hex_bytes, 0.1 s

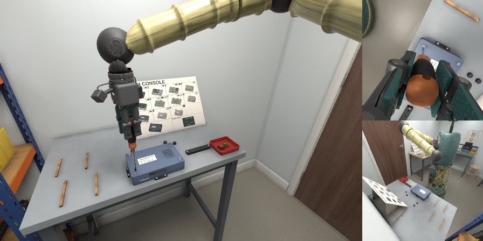R -156 251 447, 1 100 1, -59 0 81, 31. Base. Camera 472, 0 44 90, 100 -1 0

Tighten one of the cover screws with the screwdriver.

8028097FF7F27FE586CE9800800800
